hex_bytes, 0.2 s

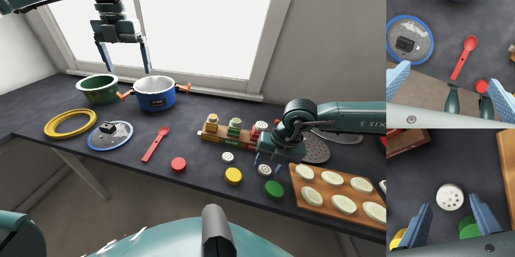R 242 407 263, 0 100 0, 92 0 -39, 54. L -199 160 455, 0 100 1, 99 1 -12, 110. Base. Camera 440, 0 67 74, 100 0 0

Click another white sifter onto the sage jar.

82080688180080080082E800800800800800800000800800800
